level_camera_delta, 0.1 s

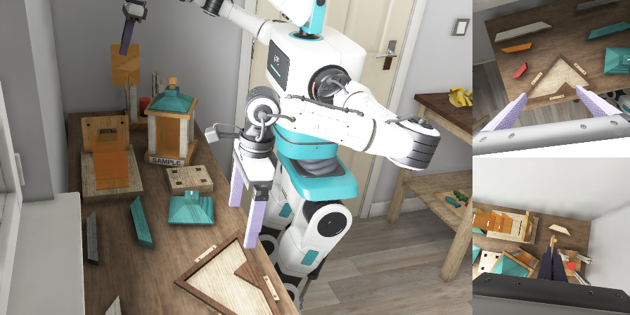R -348 480 1520, -24 97 -9, -32 0 95, 2. L 58 581 757, -6 100 -1, -22 0 97, 128. Base. Camera 816, 4 49 87, 100 -8 0

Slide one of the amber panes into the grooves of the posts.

R505498552500500500498 L500500500500500500500 B500500500
